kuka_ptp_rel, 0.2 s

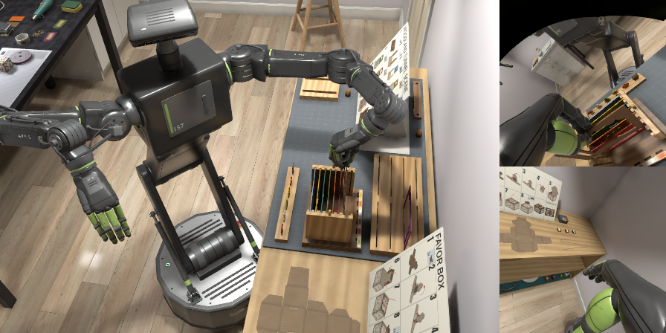R joints 16 114 13 122 104 -70 37, 374 -343 383, 0 0 -100, 100 0 0, 96, tips 15 -12 123, 21 106 124, 4 106 125, -13 107 122, -28 104 102. L joints 94 47 -78 69 125 -107 -103, 485 273 273, 12 -8 -99, 67 74 2, 0, tips 15 -39 125, 24 -52 126, 6 -53 126, -10 -42 59, -22 -41 54. Torso joints 464. Base. Camera 1189 -407 1332, -59 32 -74, 54 84 -7

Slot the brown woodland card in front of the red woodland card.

L: PTP_REL {A1 -0.35, A2 0.43, A3 0.06, A4 0.54, A5 -0.09, A6 0.24, A7 -0.08}
